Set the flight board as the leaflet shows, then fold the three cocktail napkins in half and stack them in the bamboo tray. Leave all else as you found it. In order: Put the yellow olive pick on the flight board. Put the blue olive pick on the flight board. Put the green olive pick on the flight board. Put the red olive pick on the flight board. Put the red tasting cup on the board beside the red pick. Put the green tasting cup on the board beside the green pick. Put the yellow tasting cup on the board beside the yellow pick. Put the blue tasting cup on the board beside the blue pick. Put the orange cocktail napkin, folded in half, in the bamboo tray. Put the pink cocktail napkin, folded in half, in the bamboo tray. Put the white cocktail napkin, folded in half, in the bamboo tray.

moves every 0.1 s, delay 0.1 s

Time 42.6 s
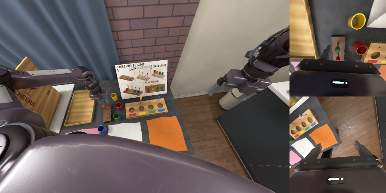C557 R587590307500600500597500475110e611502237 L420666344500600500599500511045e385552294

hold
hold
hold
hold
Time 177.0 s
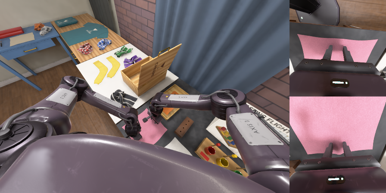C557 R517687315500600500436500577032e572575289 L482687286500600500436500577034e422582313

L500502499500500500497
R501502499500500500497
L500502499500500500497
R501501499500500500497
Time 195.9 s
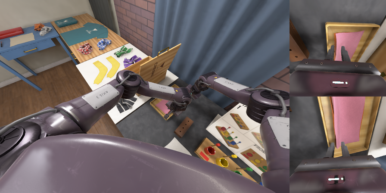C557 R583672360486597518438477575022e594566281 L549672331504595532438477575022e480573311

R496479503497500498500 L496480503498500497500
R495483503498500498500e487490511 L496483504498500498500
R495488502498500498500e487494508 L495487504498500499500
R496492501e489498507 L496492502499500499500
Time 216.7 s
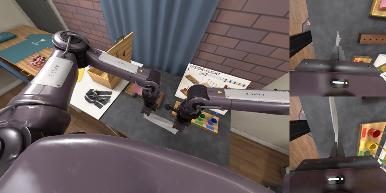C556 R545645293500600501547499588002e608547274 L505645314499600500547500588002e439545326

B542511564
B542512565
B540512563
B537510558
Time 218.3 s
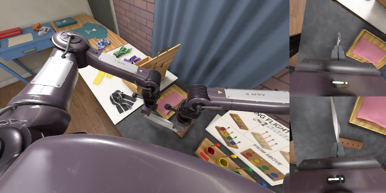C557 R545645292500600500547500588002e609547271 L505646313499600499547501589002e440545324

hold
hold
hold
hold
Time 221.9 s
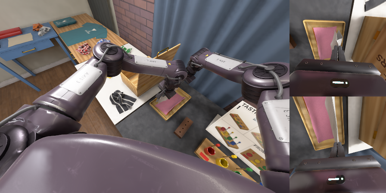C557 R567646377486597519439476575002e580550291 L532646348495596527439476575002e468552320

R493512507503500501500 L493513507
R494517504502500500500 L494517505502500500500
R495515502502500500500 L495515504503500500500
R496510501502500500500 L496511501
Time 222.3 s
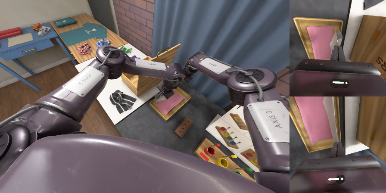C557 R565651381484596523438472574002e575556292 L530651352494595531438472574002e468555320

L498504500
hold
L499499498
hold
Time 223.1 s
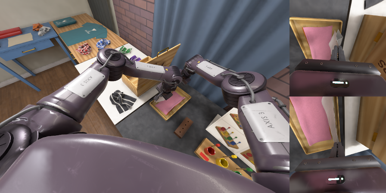C557 R564654382484596525438471573002e573559292 L530654353494594532438471573002e468557320

hold
hold
hold
hold
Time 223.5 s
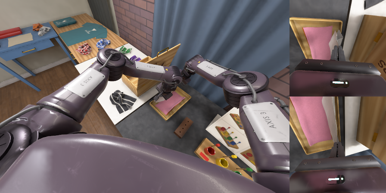C557 R564654382484596525438471573002e574558292 L529654353494594532438471573002e468557320

hold
hold
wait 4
R501500495 L500501498500500501500
R502502494500500501500 L501503497
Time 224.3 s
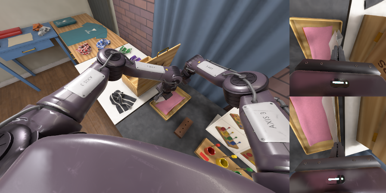C557 R564654382484596525438471573002e574558292 L530654353494594532438471573002e468557320

R503505493 L502505495499500501500
R503507491499500501500 L503507494
R504509490 L504509492
R506510489 L505510491
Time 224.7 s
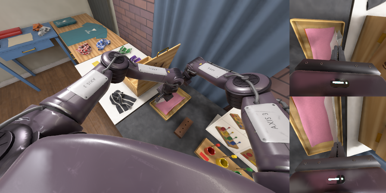C557 R565657380483596524439471573002e576559291 L531658351492595531439471574002e470559319

R507511489500500501500 L506511491
R507510489499500501500 L507511491e514507493
R507511489 L507510490499500500500
R506511489499499499500 L506511490
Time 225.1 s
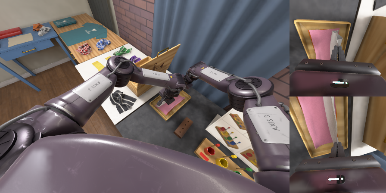C557 R569663376481596523439471574002e579562290 L534663347492595531439471574002e474562317

R506511488 L505511490
R506510489499500500500 L506510491500500499500
R506510489 L506511490
R506510489 L506511490499500499500
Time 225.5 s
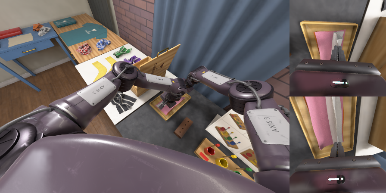C557 R572669372482596521439472574002e581564289 L537668344493595530439472574002e478566314

R506509489499500499500 L506510490
R507510488 L506510491
R507510488 L506510490500500499500
R506510489500500499500 L506510490
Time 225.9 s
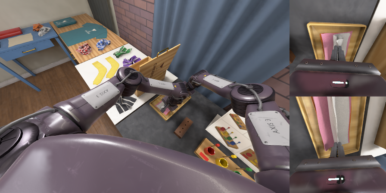C557 R576674368483596520438473574002e583566287 L541674339493595529439473574002e481570311

R506509490 L506510490
R506510489 L505511490499500500500
R505509490 L505509492
R503508492 L504508493
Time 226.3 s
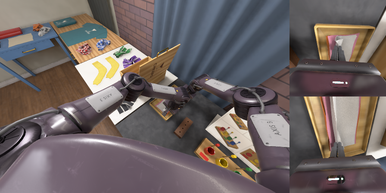C557 R579679364483596520438474574002e586568285 L544679336493596528439474574002e485573308

R502505495 L502505495
R501503496 L500504496e502508495
hold
hold
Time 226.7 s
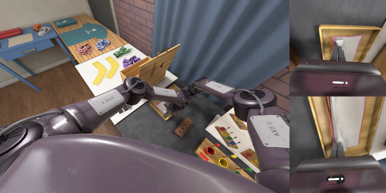C557 R580681363483596520438474574002e587570284 L545681334494596528439474574002e486576305

hold
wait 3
R499498499
hold
hold
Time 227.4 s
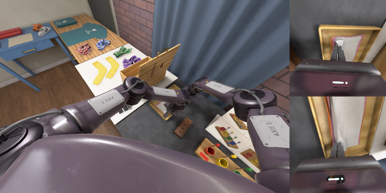C557 R580681363483596520438474574002e587570284 L545681334494596528438474574002e486576305

hold
Le499506498
L499499499e494513497
Le491518496
Le492518495
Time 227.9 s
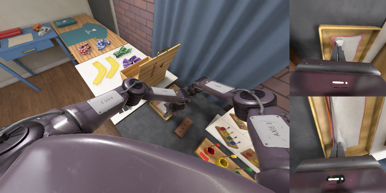C557 R580681363483596520438474574002e587570285 L545681334494596528438474574002e484579305

R498499498 Le491517495
Le491517494
Le491518493
Le491518492
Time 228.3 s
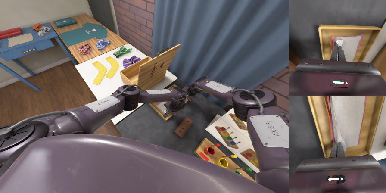C557 R580681363483596520438474574002e587570284 L545681334494596528439474575002e480587303

Le491517492
Le492517490
Le492517489
Le492517488
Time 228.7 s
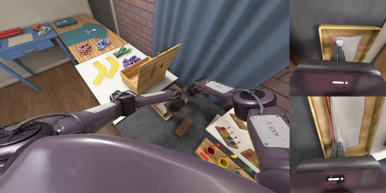C557 R580681363483596520438474574002e587570284 L545681334494596528439474575002e475595299

Le492516488
Le492515488
Le493514488
Le494512487
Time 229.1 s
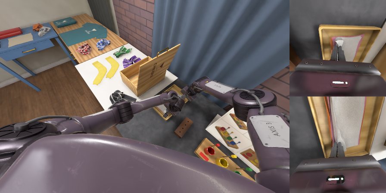C557 R580681363483596520438474574002e587570285 L545681334494596528438474574002e471603294

Le495511488
Le496509489
L499499499501500500500e497508490
R499498499501500501500 L499499498503500500500
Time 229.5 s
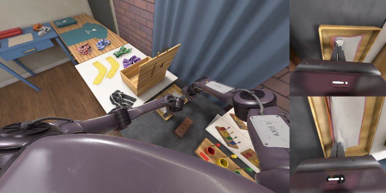C557 R580681363483596520438474574002e587570285 L545681334494596528438474574002e468609288

R498499498503500503500 L498499498505500502500
R499499498506500505500 L499498499507500504500
R500498498509500507500 L500498499509500506500
R500497497510500508500 L500498498510500507500
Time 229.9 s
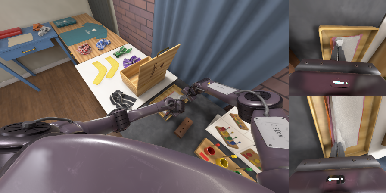C557 R580681363479595525439468573002e591570282 L546681334491593534439467572002e468609287

R500497497509500508500 L500498498510501507500
R499497498509500508500 L500498498510501506500
R499498499509500507500 L498498499509500506500
R499498499507500505500 L499498500507500505500
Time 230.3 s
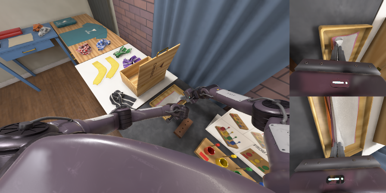C557 R580680362468587537444451567002e600571275 L546680334482586548444450566002e471607289

R499498498504500504500 L499498500505501503500
R499498499502500502500
R499498499501500500500 L499499499500500500500
hold
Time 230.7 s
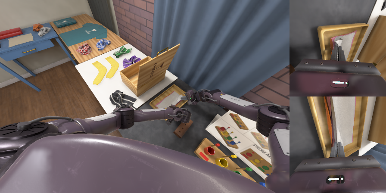C557 R580680362463582544448443563002e603573272 L545680334478580555447442563002e474605290

hold
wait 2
R499500499
R499500500
hold
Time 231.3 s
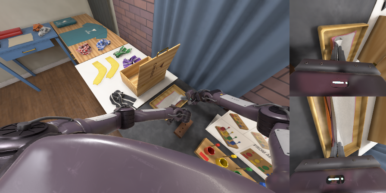C557 R580680362463582544448443563002e603573271 L546680334477581555447443563002e474605289

hold
R499499498500500500514 L498498499500500500514
R499498498 L499498498
R499497498 L499498498
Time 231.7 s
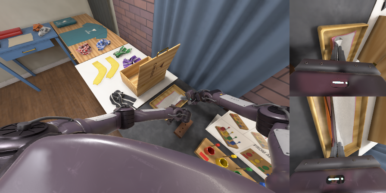C557 R580680362463582544448443563002e603574272 L546680334477581555447443563002e474605289

R500496498 L499497498
R500496498 L499497498
hold
hold
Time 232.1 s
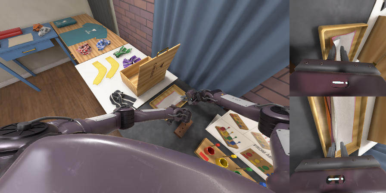C557 R581679362463582544448443563016e604573271 L546679333477581554447443563016e474605289

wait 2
R501497496 L501497497
R503495494501499500500 L503495496500500501500
R505492492500499499500 L503496496
R506491491
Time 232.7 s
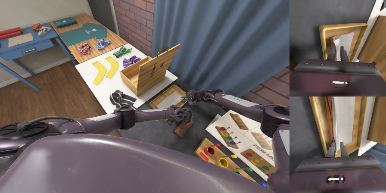C557 R581678361463582544447442562016e605572270 L547678332477581554448443563016e475605289

R503493494
R500497497 L498499499
hold
hold
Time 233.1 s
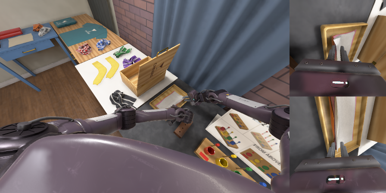C557 R583676359463582543447443563016e608570268 L547678332477581554448442563016e476605289

hold
hold
R500495498499500499500 L499496499499500498500
R500491498497501497500 L499492498497500496500
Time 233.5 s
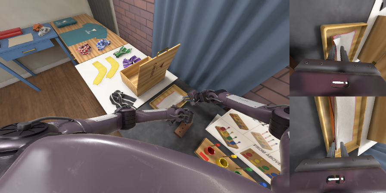C557 R583676359463582543447443563016e608570268 L547678332477581554448443563016e476605289

R500487499495501495500 L499488498495500495500
R499484498493500494500 L500485497494500493500
R498481499492500493500 L499482498493501492500
R498481500491500493500 L499480498493501492500
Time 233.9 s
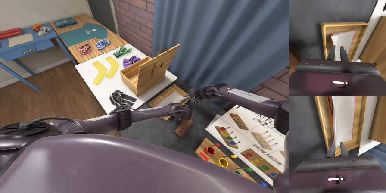C557 R584670358470588536443453568016e608564270 L548672331485587547443453567016e470607289

R497481502491500493500 L498479500493500491500
R495481503491500492500 L497479502492500491500
R494482505491500492500 L496479504492501492500
R493484506492500494500 L495481504493501493500
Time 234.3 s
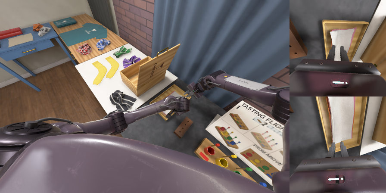C557 R582662360480595524439469573016e603557277 L547663332497593537438470573016e464612285

R494488505494500495500 L495485503495500494500
R496492502497500496500 L496490502497500496500
R497495500 L498494500
R499498499499500500500 L500497499
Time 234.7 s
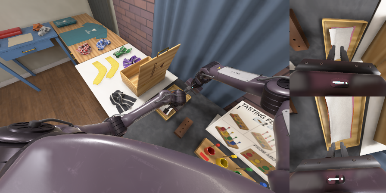C557 R581658362487598517437479575016e596554283 L546658333505595530437480575016e464615280

hold
hold
hold
hold
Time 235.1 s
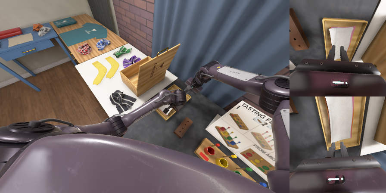C557 R581658362486598516437479575016e594554283 L546658333504595530437479575016e463615280

R497498498
hold
hold
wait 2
Le505495507
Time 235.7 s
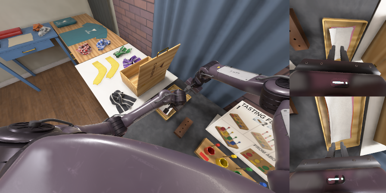C557 R580658362486598516437479575016e595553283 L546658333504595530437479575016e463615280

Le508492510
Le508491511
Le508491512
Le508490514
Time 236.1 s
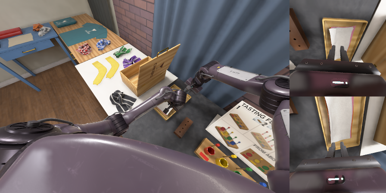C557 R580658362486598516437479575016e594554283 L546658333505595530437479575016e465613283

Le508488516
Le507486518
Le505484520
Le504482522
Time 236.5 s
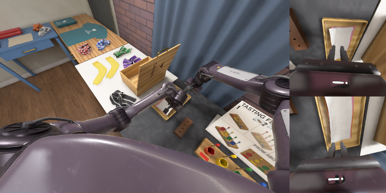C557 R580658362486598516437479575016e595554283 L546658333505595531437479575016e468608289

Le502480524
Le500478525
Le499476525
Le500475524
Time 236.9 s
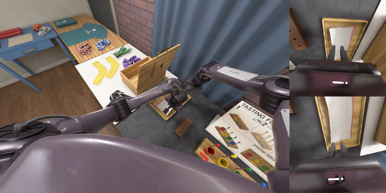C557 R580658362486598516437479575016e594554283 L546658333504595531437479575016e469601298

Le500474522
Le501472520
Le503471518
Le504471516
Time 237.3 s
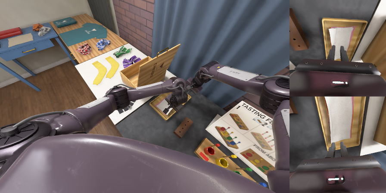C557 R580658362486598516437479575016e595554283 L546658333504595530437479575016e469590307

Le505470514
Le507469512
Le508468510
Le510469507
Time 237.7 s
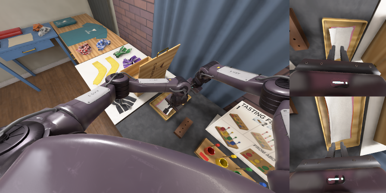C557 R580658362486598516437479575016e595554283 L546658333504595530437479575016e471576314

R499499498500500499540 L500498499500500499540e513469504
R498499498500502499540 L498498498500500500540e509478502
R497499497499504500540 L495498497500500500540e500491502
R496499496498507500540 L492499495499500500540
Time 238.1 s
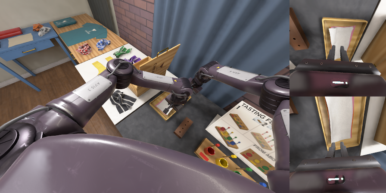C557 R580658362487598516438480576021e594554283 L546658333504595531437479575016e474564316

R494499494498510499540 L489499495500500500540
R494500493497512498530 L487499494500500500540
R494500493496513498500 L487498493500500500540
R494500493496513499500 L487498493500500499540
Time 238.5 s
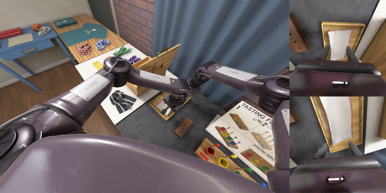C557 R579658360491599514449483585079e594554283 L542658331504595530437479575062e471563318

R494501492496514499500 L486498493500500500533
R494501492496514498500 L486499493
R493501492496513498500 L487499493500500500500
R493501493497513499500 L486499494
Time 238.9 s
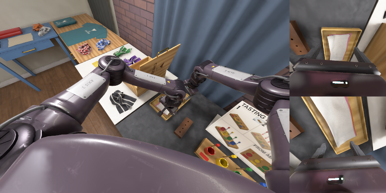C557 R577659357495599509468490594080e592555285 L537657328504595530437479575110e466563319

R493501493497514499500 L486498494
R494501492496514498500 L486498494
R494501492496513498500 L486498493
R493501492496513499500 L486499494
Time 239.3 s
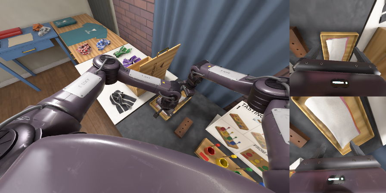C557 R574660355499600504489495599080e590557286 L531657326505595530437479575110e461563321

R493502492497514499500 L486499494
R493502493498514499500 L486499493499500500500e488497503
R493502493499514500500 L486499493e488496503
R493502493500514500500 L487498493498500499500
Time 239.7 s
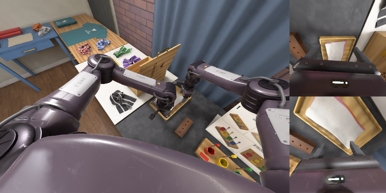C557 R571661352501600500510500600080e588559287 L525656323505595530437480575110e456563322

R494503492500514500500 L487499493497500498500
R493503493500514500500 L487499493496500498500
R493504493500514500500 L487499493496500498500
R492504493500514500500 L487499493496500498500
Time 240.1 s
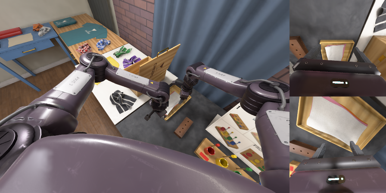C557 R569662350500600500531500595080e589561286 L519656321507596526436484576110e449562323

R493504492500514500500 L487499493496500498500
R493504493500514500500 L487499494496500499500
R493505493500514500500 L486499494496500499500
R493505493500514500500e497504500 L487498493496500498500
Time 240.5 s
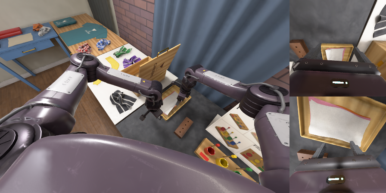C557 R566665347500600499551500586080e590564284 L514656318509598520436491576110e441562323

R494505492500514500500 L487498493497500498500
R494505493500513500500 L487499494497499498500
R494506493500513500500 L488499494497500498500
R495504495500510500500 L491499495497500499500
